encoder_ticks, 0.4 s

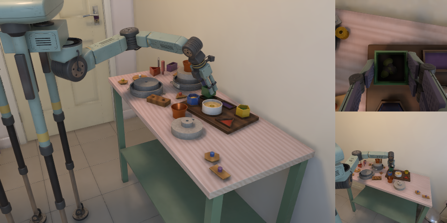R joints -49 97 87 98 110 87 -79, 847 45 78, 41 22 -88, 48 -87 0, 49. Torso joints 612. Base. Camera 475 -1202 650, 12 87 -48, 99 -14 0
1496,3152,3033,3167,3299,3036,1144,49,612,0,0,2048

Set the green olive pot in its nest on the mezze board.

1493,3142,3047,3176,3317,3024,1133,39,612,0,0,2048
